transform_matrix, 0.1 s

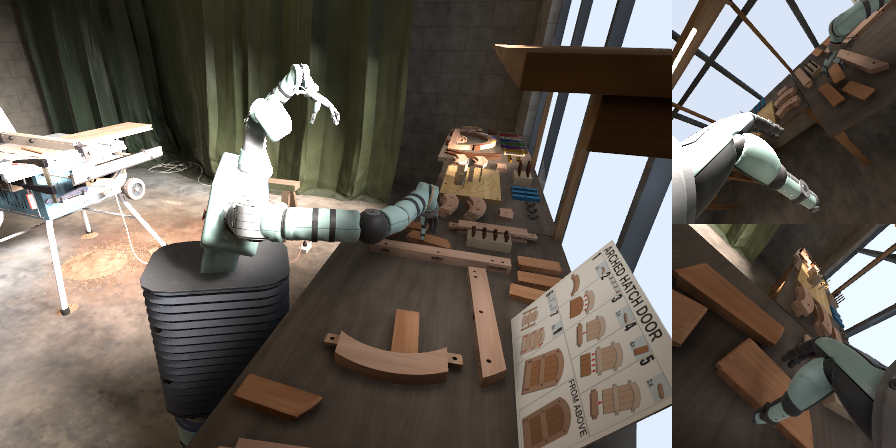R 703 -31 35, 0 0 -100, 70 71 0, 71, tips 13 -2 105, 18 81 106, 3 82 105. L 397 391 347, 0 0 -100, -96 29 0, 81, tips 13 10 103, 18 -89 104, 3 -90 105. Base. Camera 167 -1163 641, 16 89 -43, 98 -17 1
right matrix: -0.713 0.701 -0.001 0.703 0.701 0.713 0.000 -0.031 0.000 -0.001 -1.000 0.035; gripper: 0.071; thumb: 0.013 -0.002 0.105; index: 0.018 0.081 0.106; middle: 0.003 0.082 0.105
left matrix: -0.289 -0.957 -0.002 0.397 -0.957 0.289 0.000 0.391 0.000 0.002 -1.000 0.347; gripper: 0.081; thumb: 0.013 0.010 0.103; index: 0.018 -0.089 0.104; middle: 0.003 -0.090 0.105
base: 0.000 0.000 0.000

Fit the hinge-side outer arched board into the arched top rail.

right matrix: -0.713 0.701 0.000 0.703 0.701 0.713 0.000 -0.031 -0.001 0.000 -1.000 0.017; gripper: 0.064; thumb: 0.013 0.002 0.105; index: 0.018 0.077 0.106; middle: 0.003 0.077 0.105
left matrix: -0.289 -0.957 -0.002 0.398 -0.957 0.289 0.001 0.391 0.000 0.003 -1.000 0.347
